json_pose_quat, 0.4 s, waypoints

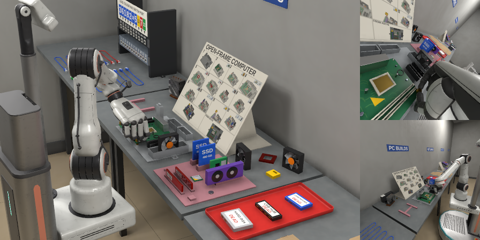R 362 197 823, 2 -6 -100, 25 -97 6, 0, tips 22 50 154, 27 80 157, 9 63 99, -14 58 89, -31 57 80. Base. Camera -632 -1629 1888, 50 76 -42, 83 -55 0
{"arm": {"position": [0.362, 0.197, 0.823], "rotation": [0.032, 0.991, 0.127, 0.005], "gripper": 0.000, "thumb": [0.022, 0.050, 0.154], "index": [0.027, 0.080, 0.157], "middle": [0.009, 0.063, 0.099], "ring": [-0.014, 0.058, 0.089], "little": [-0.031, 0.057, 0.080]}, "base": [0.000, 0.000, 0.000]}

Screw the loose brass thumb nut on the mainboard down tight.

{"arm": {"position": [0.364, 0.197, 0.824], "gripper": 0.007, "thumb": [0.026, 0.045, 0.154], "index": [0.026, 0.085, 0.157], "middle": [0.009, 0.063, 0.098], "ring": [-0.014, 0.058, 0.088], "little": [-0.030, 0.057, 0.080]}}
